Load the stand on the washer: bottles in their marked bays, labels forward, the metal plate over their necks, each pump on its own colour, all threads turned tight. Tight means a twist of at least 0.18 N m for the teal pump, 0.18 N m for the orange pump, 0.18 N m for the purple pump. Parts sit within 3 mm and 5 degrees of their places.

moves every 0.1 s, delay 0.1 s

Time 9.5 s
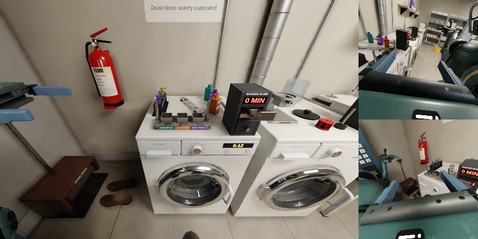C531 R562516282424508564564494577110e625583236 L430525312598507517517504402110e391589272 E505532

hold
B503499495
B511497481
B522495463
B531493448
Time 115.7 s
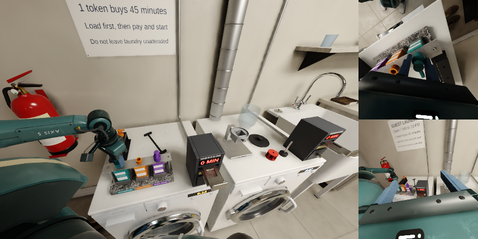C534 R576514257450508587586494550110e620581192 L435610328500600500412500548038e377540283 E525534

hold
hold
hold
L500500500500497500500
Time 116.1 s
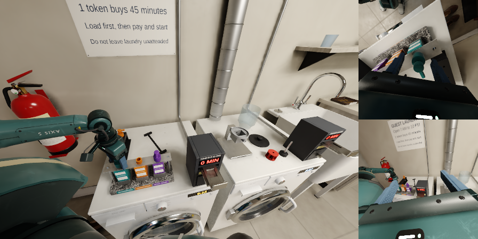C534 R576514257450508587586494550110e620581193 L435610328500600500412500548068e377540284 E525534

Re499500500 L500500500500479500500e500504499
L500500500501460500500
L500500500501451499500
L500501499500450499500
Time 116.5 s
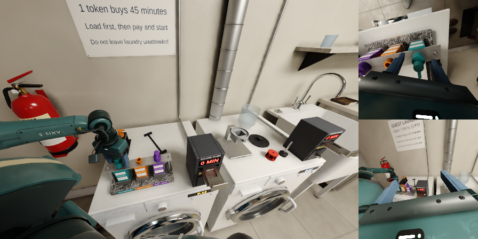C534 R576515257450508587586494550110e620581192 L435610328500600501401500510068e377541284 E525534

L500500500500450500500
L500500501501449500500
L500500500501449499500
L500500499501449499500
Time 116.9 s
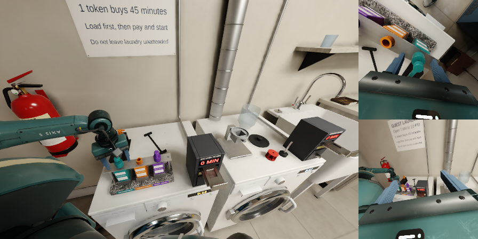C534 R576515257450508587586494550110e620581192 L435610328500600500415500447068e377541284 E525534

L500500500501450500500
L500500500500450500500e499503501
L500500500500450499500
L500500500501449499500
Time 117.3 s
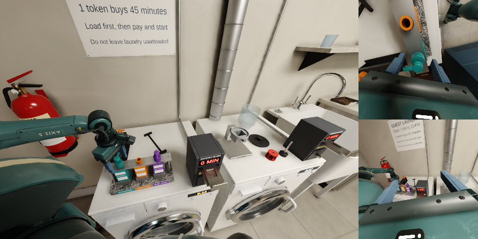C534 R576514257450508587586494550110e620581192 L435610328500600500484500401068e377541284 E525534

L500500500501449500500
L500500500501450500500
L500500500501450499500
L500500500501449499500
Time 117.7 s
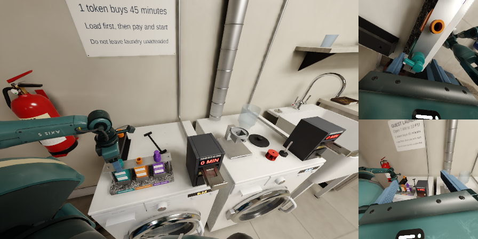C534 R576514257450508587586494550110e620581192 L435610328500600500548501412068e377541284 E525534

L500500500500450500500
Re499500500 L500500500500450500500e500504501
L500500500501450499500
L501500500501450499500
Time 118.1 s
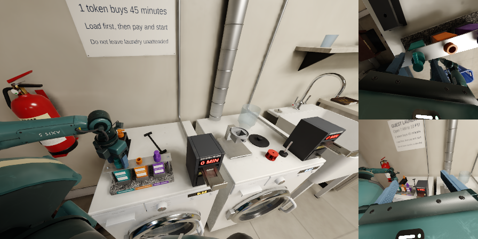C534 R576515257450508587586494550110e620581192 L435610328500600500595500469068e377541283 E525534

L500500499500449500500
L500500501500451500500
L500500500501459500500
L500500500501470500500
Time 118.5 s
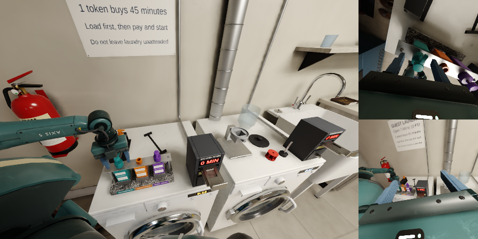C534 R576515257450508587586494550110e620581192 L435610328500600500587500549068e377541283 E525534

L500500500500484500500
hold
hold
L500500500500500500460
